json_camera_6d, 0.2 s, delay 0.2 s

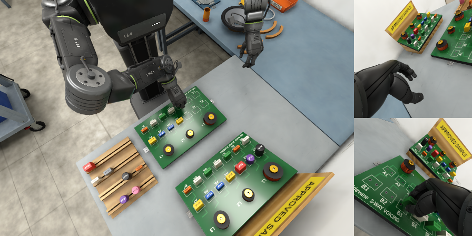R 13 -70 735, 1 35 94, 60 74 -29, 7, tips 12 28 104, 20 48 105, 6 48 105, -8 35 47, -18 35 43. L 282 -244 674, 1 35 94, -25 -91 34, 39, tips 12 -14 105, 20 -65 106, 5 -65 105, -8 -33 56, -18 -32 50. Base. Camera 702, -2 -35 -94
{"right": {"position": [0.013, -0.070, 0.735], "rotation": [0.798, -0.568, 0.201, 0.602, 0.745, -0.288], "gripper": 0.007, "thumb": [0.012, 0.028, 0.104], "index": [0.020, 0.048, 0.105], "middle": [0.006, 0.048, 0.105], "ring": [-0.008, 0.035, 0.047], "little": [-0.018, 0.035, 0.043]}, "left": {"position": [0.282, -0.244, 0.674], "rotation": [-0.969, 0.236, -0.075, -0.247, -0.906, 0.344], "gripper": 0.039, "thumb": [0.012, -0.014, 0.105], "index": [0.020, -0.065, 0.106], "middle": [0.005, -0.065, 0.105], "ring": [-0.008, -0.033, 0.056], "little": [-0.018, -0.032, 0.050]}, "base": [0.000, 0.000, 0.000]}

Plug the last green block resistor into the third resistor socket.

{"right": {"position": [0.013, -0.066, 0.743], "rotation": [0.800, -0.566, 0.200, 0.600, 0.746, -0.288], "gripper": 0.000, "thumb": [0.014, 0.046, 0.098], "index": [0.019, 0.041, 0.102], "middle": [0.004, 0.040, 0.102], "ring": [-0.008, 0.035, 0.047], "little": [-0.018, 0.035, 0.043]}, "left": {"position": [0.282, -0.244, 0.674], "rotation": [-0.969, 0.236, -0.075, -0.247, -0.906, 0.344], "gripper": 0.039, "thumb": [0.012, -0.014, 0.105], "index": [0.020, -0.065, 0.106], "middle": [0.005, -0.066, 0.105], "ring": [-0.008, -0.033, 0.056], "little": [-0.018, -0.032, 0.050]}, "base": [0.000, 0.000, 0.000]}
